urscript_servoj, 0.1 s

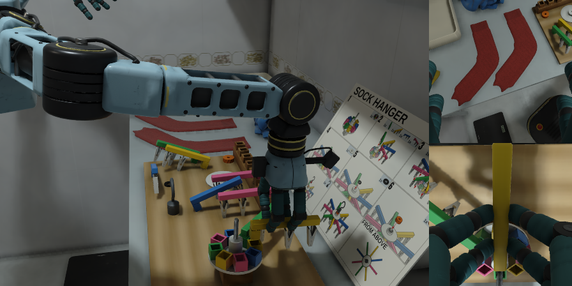R joints 58 90 -68 76 -87 82 -81, 376 -615 919, -2 1 -100, -41 -91 0, 7, tips 19 -11 130, 19 12 131, -19 11 130, -19 -12 130. L joints 62 69 -17 138 -82 91 -69, 386 182 1204, 55 -41 -73, -67 -73 -9, 112, tips 19 66 131, 19 -66 131, -19 -66 131, -19 66 131. Torso joints 705. Base. Camera -55 -1053 1339, 51 76 -41, 83 -56 0
servoj([1.0185, 1.5773, -1.1899, 1.3180, -1.5238, 1.4265, -1.4130]) # right
rq_move(239) # right
set_thumb([0.019, -0.011, 0.130]) # right
set_index([0.019, 0.012, 0.131]) # right
set_middle([-0.019, 0.011, 0.130]) # right
set_ring([-0.019, -0.012, 0.130]) # right
servoj([1.0896, 1.2054, -0.2904, 2.4093, -1.4257, 1.5844, -1.2080]) # left
rq_move(0) # left
set_thumb([0.019, 0.066, 0.131]) # left
set_index([0.019, -0.066, 0.131]) # left
set_middle([-0.019, -0.066, 0.131]) # left
set_ring([-0.019, 0.066, 0.131]) # left
set_torso([0.705])
set_base([0.000, 0.000, 0.0000])

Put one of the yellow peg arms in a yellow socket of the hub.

servoj([1.0150, 1.5750, -1.1930, 1.3192, -1.5276, 1.4201, -1.4108]) # right
rq_move(255) # right
set_thumb([0.019, 0.014, 0.115]) # right
set_index([0.019, -0.028, 0.100]) # right
set_middle([-0.019, -0.028, 0.100]) # right
set_ring([-0.019, 0.025, 0.103]) # right
servoj([1.0907, 1.2043, -0.2921, 2.4085, -1.4265, 1.5853, -1.2078]) # left
set_base([0.000, 0.000, -0.0001])
